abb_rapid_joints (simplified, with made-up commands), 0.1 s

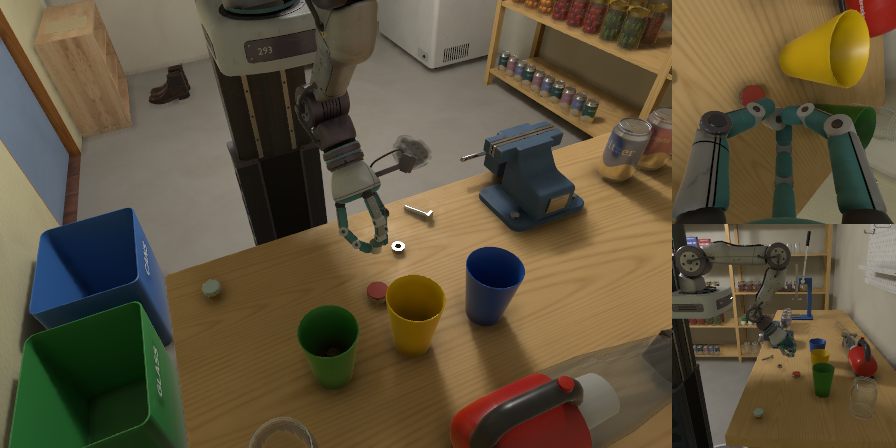R joints -7 81 132 -74 60, 406 45 115, 65 8 -76, 49 -81 33, 11, tips 0 -16 122, 4 2 118, -14 8 122. Torso joints 910. Camera 838 -158 609, -69 22 -69, 37 93 -7
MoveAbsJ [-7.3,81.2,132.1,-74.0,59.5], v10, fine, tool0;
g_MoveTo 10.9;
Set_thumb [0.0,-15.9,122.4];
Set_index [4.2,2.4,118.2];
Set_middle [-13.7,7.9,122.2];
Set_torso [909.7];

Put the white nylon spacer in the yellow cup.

MoveAbsJ [-6.9,71.8,125.5,-55.9,59.6], v800, fine, tool0;
g_MoveTo 0.0;
Set_thumb [0.0,-8.3,119.2];
Set_index [4.1,2.5,118.2];
Set_middle [-4.3,2.7,117.9];
